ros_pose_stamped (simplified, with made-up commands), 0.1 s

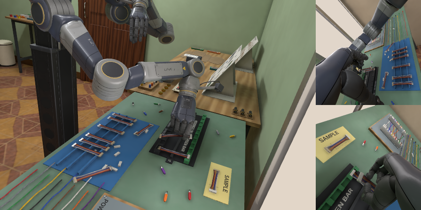R 558 -170 71, 0 -1 -100, 17 -99 1, 3, tips 18 33 107, 19 58 108, 7 45 62, -10 43 56, -22 42 51. L 249 41 319, 10 -24 -97, -37 89 -26, 96, tips 15 12 123, 21 -106 124, 4 -106 125, -13 -107 122, -28 -104 102. Base. Camera 633 -815 490, -24 87 -44, 94 33 12
right_pose: {position: {x: 0.5582, y: -0.1699, z: 0.0713}, orientation: {x: 0.996, y: 0.086, z: -0.001, w: 0.007}}
right_gripper: {position: 0.0035}
right_thumb: {thumb_x: 0.0176, thumb_y: 0.0334, thumb_z: 0.1066}
right_index: {index_x: 0.0186, index_y: 0.0582, index_z: 0.1082}
right_middle: {middle_x: 0.0067, middle_y: 0.0455, middle_z: 0.0624}
right_ring: {ring_x: -0.0101, ring_y: 0.0434, ring_z: 0.0558}
right_little: {little_x: -0.0224, little_y: 0.0421, little_z: 0.0510}
left_pose: {position: {x: 0.2490, y: 0.0406, z: 0.3187}, orientation: {x: -0.195, y: 0.972, z: -0.127, w: 0.024}}
left_gripper: {position: 0.0960}
left_thumb: {thumb_x: 0.0151, thumb_y: 0.0120, thumb_z: 0.1231}
left_index: {index_x: 0.0211, index_y: -0.1057, index_z: 0.1242}
left_middle: {middle_x: 0.0040, middle_y: -0.1062, middle_z: 0.1253}
left_ring: {ring_x: -0.0125, ring_y: -0.1069, ring_z: 0.1215}
left_little: {little_x: -0.0281, little_y: -0.1044, little_z: 0.1022}
base: {forward: 0.0000, left: 0.0000, turn_left: 0.000}

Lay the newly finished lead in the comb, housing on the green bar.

right_pose: {position: {x: 0.5660, y: -0.1620, z: 0.0535}, orientation: {x: 1.000, y: 0.004, z: -0.001, w: 0.009}}
right_gripper: {position: 0.0000}
right_thumb: {thumb_x: 0.0186, thumb_y: 0.0428, thumb_z: 0.1015}
right_index: {index_x: 0.0204, index_y: 0.0489, index_z: 0.1029}
right_middle: {middle_x: 0.0067, middle_y: 0.0455, middle_z: 0.0623}
right_ring: {ring_x: -0.0102, ring_y: 0.0435, ring_z: 0.0555}
right_little: {little_x: -0.0220, little_y: 0.0417, little_z: 0.0512}
left_pose: {position: {x: 0.2488, y: 0.0405, z: 0.3187}, orientation: {x: -0.195, y: 0.972, z: -0.127, w: 0.024}}
base: {forward: 0.0000, left: 0.0002, turn_left: 0.000}
